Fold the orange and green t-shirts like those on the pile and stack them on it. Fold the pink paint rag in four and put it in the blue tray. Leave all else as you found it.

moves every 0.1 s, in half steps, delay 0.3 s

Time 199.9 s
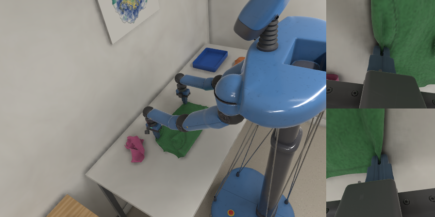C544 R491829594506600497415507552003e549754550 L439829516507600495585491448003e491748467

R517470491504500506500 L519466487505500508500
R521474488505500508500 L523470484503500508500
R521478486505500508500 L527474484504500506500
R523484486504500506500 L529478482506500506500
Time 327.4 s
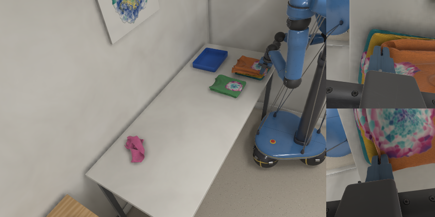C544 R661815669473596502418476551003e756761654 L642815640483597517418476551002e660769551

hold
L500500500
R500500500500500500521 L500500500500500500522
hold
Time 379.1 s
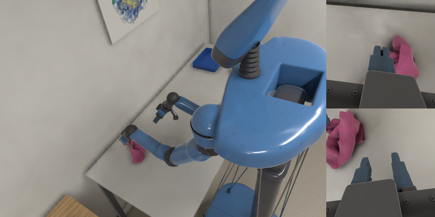C544 R447793522444582512544517588038e548778489 L389808499455580539566500575002e476765424

R571508521500502496500 L546440498506504506500
R571508521 L546440498508504507500
R571508521 L546440496508504507500
R569508521500500496500 L544442495505504508500
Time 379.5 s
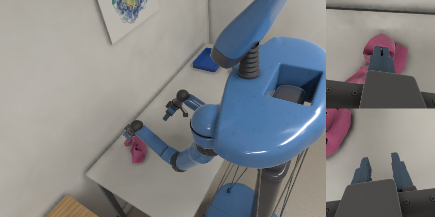C544 R463795527446583512545516588038e559781487 L399795498452576544567500574002e484771420

R569508521 L544442495505502508500
R569510519498502496500 L546442496508502507500
R569510519 L548442498508504507500
R567508519500500498500 L550444500508506507500
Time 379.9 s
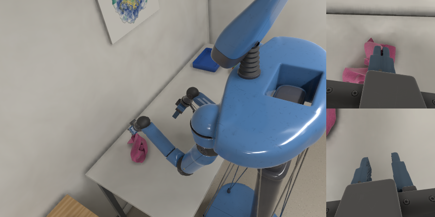C544 R478796532447584512545515588038e568783484 L409782497449571549569500572002e490774416

R563510517500500496500 L556450500508506507500
R559512513 L560454503507508509500
R559514513 L560456503509508509500
R559512513 L562456503510510507500
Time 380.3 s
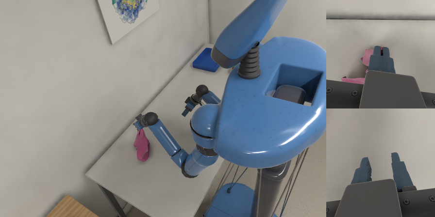C544 R493799536449585512546515588038e575783479 L421769497447565555572499570002e495776414

R559512513498500498500 L562456503510510507500
R557512512 L562454505509508509500
R557514514 L562456505507508509500
R559514513500500498500 L562456505508510507500
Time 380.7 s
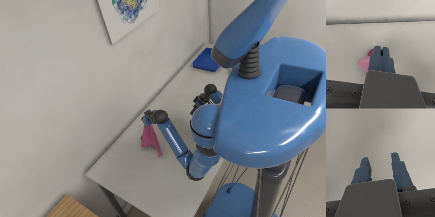C544 R506801538450586511546515587038e580783473 L435760497447557563576499565002e500778411

R559512513498500496500 L562456503510510507500
R553512512 L558458502510508507500
R532508506 L534474503506504504500
L510490501502502502500
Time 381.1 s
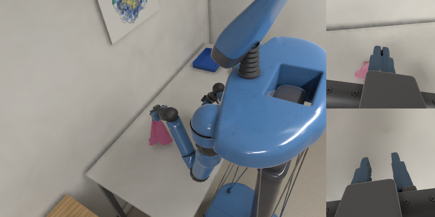C544 R519804541451586510546516587038e581782468 L449750498449550570580500559002e505780410

R500500500
hold
hold
hold
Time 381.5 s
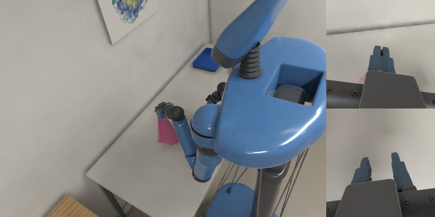C544 R524805542451587510546516587038e581782467 L453746498449547572582500558002e506780410

R500496500 L502498500
R500488500e500490500 L500490500e500490500
R500476500e500474498 L500476500e500476500
R500464500e500462498 L500462500e500462500
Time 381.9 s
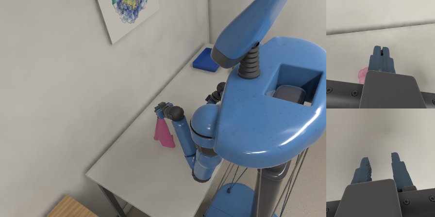C544 R523805542451587510546515587038e581782467 L453746498449547572582500558002e506780410

R500454500e500458500 L500454500e498456504
R502446500e498458504 L502446500e495454510
R500450500e500460502 L502450500e498456506
R500458500e500460498 L500458500e500460500
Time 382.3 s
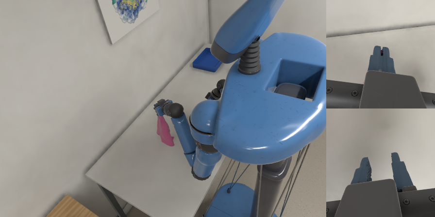C544 R523797542451587510546515587038e580775467 L453738498449547572582500558002e506772410

R500462500e500460498 L498462500e500460498
R500460500e500460498 L500460498e500460498
R500460500e500460498 L500460498e500460498
R500458500e500460500 L500458500e500460500
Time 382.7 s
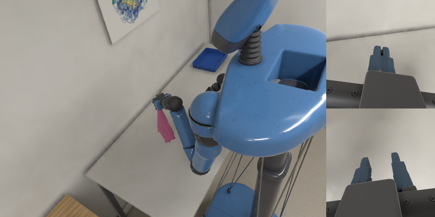C544 R524787542452587510546515587038e580766467 L453728498449547572582500558002e505763411

R500460500e500460498 L500460500e500460500
R500460500e500460498 L502460500e500460500
R500460500e500460498 L502460500e500460500
R500460500e500460498 L500460500e500460500
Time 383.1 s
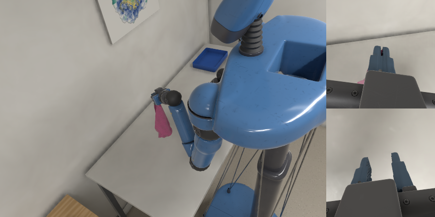C544 R524778542451587510546515587038e580757467 L453719498449547572582500558002e505754411

R500464500e502460496 L500464500e502460496
R500474500e502460494 L500474500e505464488
R500486500e502476494 L500486500e505480490
hold
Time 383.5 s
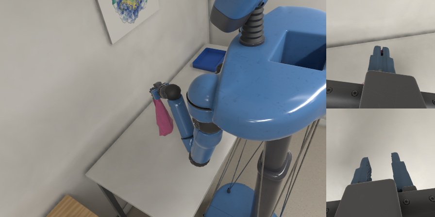C544 R523770542451587510546515587038e580748467 L453711498449547572582500558002e506745411

hold
R500498500 L500498500
hold
hold
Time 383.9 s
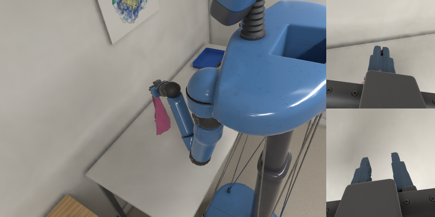C544 R524768542451587510546515587038e581745467 L453709498449547572582500558002e506742410

hold
hold
hold
hold
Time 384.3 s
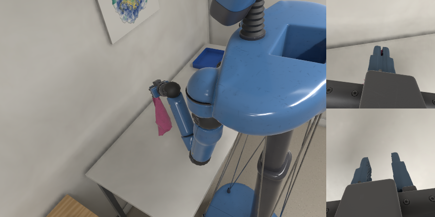C544 R524768542451587510546515587038e581745467 L453709498449547572582500558002e506742410

hold
hold
hold
hold
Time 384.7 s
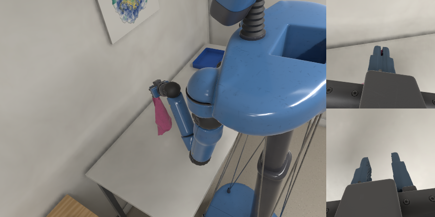C544 R524768542451587510546515587038e581745467 L453709498449547572582500558002e506742410

R479502486506498504505 L494498504
R456506473509494511500 L485498509
R448508466509492511500 L483498511
R448506468509492511500 L483498511
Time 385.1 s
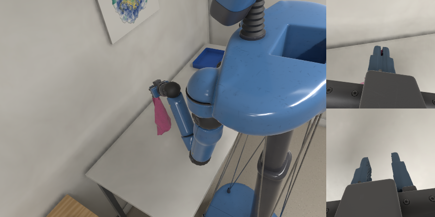C544 R522768541450586511545515588038e582744466 L452709499449547572582500558002e506742410

R448506468511490513500 L483500511
R450506468511490513500 L483500511
R450506468509492511500 L483498511500502500500
R450506468509492511500 L483498511
